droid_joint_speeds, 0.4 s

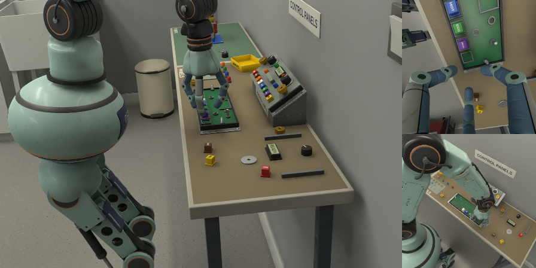R joints 35 18 127 9 29 2, 300 -215 70, 1 1 -100, 71 -70 0, 47, tips 0 -31 146, 28 16 146, -27 16 146. Torso joints 290. Base. Camera 231 -1361 542, 4 90 -43, 99 -8 -7

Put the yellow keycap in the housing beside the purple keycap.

[0.47, 0.30, -0.53, -0.02, 0.26, -0.42, 0.66, 0.000, 0.000, 0.000, 0.000, 0.000, 0.000, 0.000, 0.000, 0.000, 0.000, 0.000, 0.000, 0.000]
